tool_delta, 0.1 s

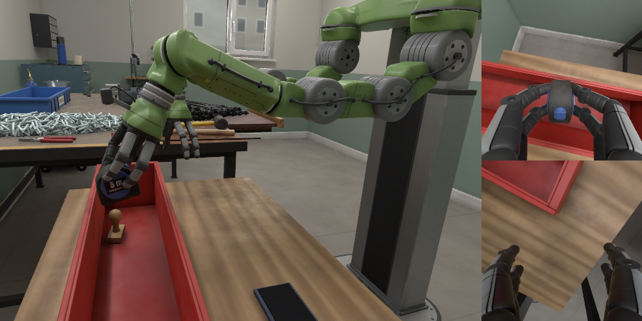R -181 254 922, 2 99 -12, -74 9 66, 126, tips 18 -74 147, 18 74 147, -18 74 147, -18 -74 147. L -223 207 570, -44 87 -25, -48 1 88, 25, tips 18 19 146, 18 -22 146, -18 -22 146, -18 19 146. Camera 1047, 1 28 96, 100 -4 0

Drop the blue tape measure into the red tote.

R500500500t500500500i500500500m500500500r500500500 L481500531500500500485t500471485i500542477m500542476r500460476
